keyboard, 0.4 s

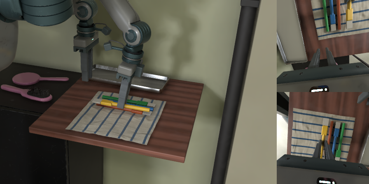R -27 596 1127, -15 99 4, 27 0 96, 13. L -168 575 1297, 0 100 0, -27 0 -96, 25. Base. Camera 641, 2 44 90, 100 -5 0

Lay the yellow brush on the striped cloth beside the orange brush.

R> f18 x3
